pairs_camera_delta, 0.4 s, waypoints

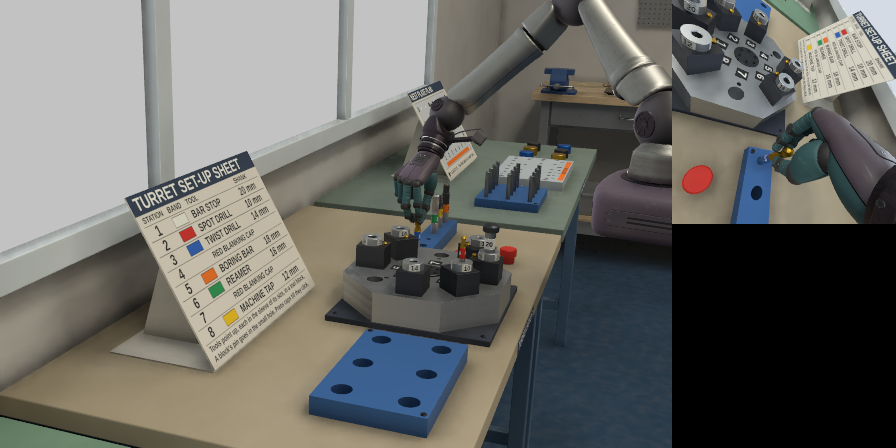R 177 -17 1816, -2 96 27, -64 20 -74, 6, tips 15 35 124, 24 54 126, 6 57 126, -10 40 62, -21 39 56. Base. Camera 590, 2 -96 -27

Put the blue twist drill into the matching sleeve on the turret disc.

position x=+1 y=-54 z=-19 grip=-6 thumb thumb_x=+1 thumb_y=+7 thumb_z=-2 index index_x=-1 index_y=-5 index_z=-2 middle middle_x=+0 middle_y=-5 middle_z=-2 ring ring_x=+0 ring_y=+0 ring_z=-3 little little_x=+0 little_y=+1 little_z=-3
